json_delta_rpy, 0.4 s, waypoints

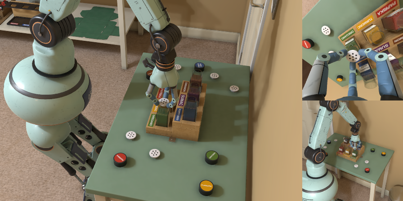R 362 -190 138, 0 1 -100, 97 25 0, 32, tips 0 -23 147, 22 13 146, -20 12 147. Base. Camera 318 -1093 954, 0 74 -67, 100 0 0

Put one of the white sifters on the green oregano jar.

{"arm": {"position": {"x": -0.9, "y": 0.1, "z": -15.8}, "rotation": {"roll": -0.1, "pitch": -0.1, "yaw": 0.3}, "grip": 0.12, "thumb": {"thumb_x": 0.0, "thumb_y": 6.5, "thumb_z": -2.3}, "index": {"index_x": -7.3, "index_y": -4.6, "index_z": -3.0}, "middle": {"middle_x": 7.9, "middle_y": -5.1, "middle_z": -3.1}}}
